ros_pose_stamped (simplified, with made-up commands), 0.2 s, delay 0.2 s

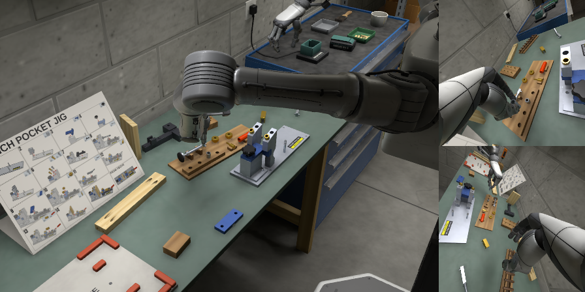R 608 -324 1122, 0 -1 -100, 57 82 0, 51, tips 13 17 134, 25 85 136, 7 85 135, -11 44 71. L 639 156 989, 0 -8 -100, -61 79 -7, 3, tips 16 -36 134, 17 -63 135, 7 -48 68, -11 -46 60. Base. Camera -49 1101 1806, 45 -67 -59, -83 -55 0
right_pose: {position: {x: 0.6080, y: -0.3241, z: 1.1223}, orientation: {x: 0.299, y: 0.954, z: -0.002, w: 0.001}}
right_gripper: {position: 0.0515}
right_thumb: {thumb_x: 0.0131, thumb_y: 0.0170, thumb_z: 0.1339}
right_index: {index_x: 0.0251, index_y: 0.0849, index_z: 0.1358}
right_middle: {middle_x: 0.0067, middle_y: 0.0846, middle_z: 0.1352}
right_ring: {ring_x: -0.0109, ring_y: 0.0436, ring_z: 0.0712}
left_pose: {position: {x: 0.6394, y: 0.1560, z: 0.9891}, orientation: {x: 0.323, y: -0.945, z: 0.039, w: 0.013}}
left_gripper: {position: 0.0030}
left_thumb: {thumb_x: 0.0163, thumb_y: -0.0365, thumb_z: 0.1339}
left_index: {index_x: 0.0174, index_y: -0.0630, index_z: 0.1354}
left_middle: {middle_x: 0.0072, middle_y: -0.0484, middle_z: 0.0678}
left_ring: {ring_x: -0.0107, ring_y: -0.0462, ring_z: 0.0603}
base: {forward: 0.0000, left: 0.0000, turn_left: 0.000}

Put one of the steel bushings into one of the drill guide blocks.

right_pose: {position: {x: 0.6083, y: -0.3241, z: 1.1223}, orientation: {x: 0.299, y: 0.954, z: -0.003, w: 0.002}}
right_gripper: {position: 0.0513}
right_thumb: {thumb_x: 0.0130, thumb_y: 0.0163, thumb_z: 0.1339}
right_index: {index_x: 0.0251, index_y: 0.0848, index_z: 0.1358}
right_middle: {middle_x: 0.0068, middle_y: 0.0849, middle_z: 0.1352}
right_ring: {ring_x: -0.0109, ring_y: 0.0436, ring_z: 0.0713}
left_pose: {position: {x: 0.5881, y: 0.1008, z: 1.0428}, orientation: {x: 0.396, y: -0.913, z: 0.088, w: 0.041}}
left_gripper: {position: 0.0000}
left_thumb: {thumb_x: 0.0204, thumb_y: -0.0621, thumb_z: 0.1241}
left_index: {index_x: 0.0216, index_y: -0.0385, index_z: 0.1244}
left_middle: {middle_x: 0.0072, middle_y: -0.0482, middle_z: 0.0677}
left_ring: {ring_x: -0.0107, ring_y: -0.0466, ring_z: 0.0604}
